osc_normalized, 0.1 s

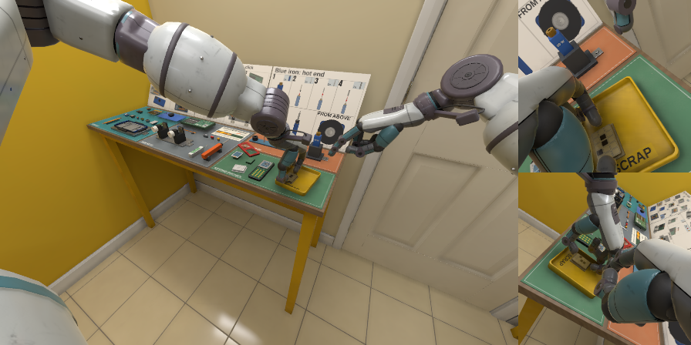R 794 75 105, -1 11 -99, -7 99 11, 0, tips 44 96 117, 40 136 150, 7 50 80. L 723 252 13, -9 0 -100, -99 4 9, 27, tips 24 -25 133, 25 -91 136, 9 -55 84. Camera 248 49 399, 67 45 -59, 56 -83 0

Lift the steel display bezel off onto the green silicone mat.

[0.000, 0.000, 0.000, 0.000, 0.000, 0.000, 1.00, 0.000, 0.000, 0.000, 0.000, 0.000, 0.000, 0.000, 0.000, 0.000, 0.000, 0.000, 0.000, 0.000, 0.000, 0.000, 0.51, 0.000, 0.000, 0.000, 0.000, 0.000, 0.000, 0.000, 0.003, 0.022]
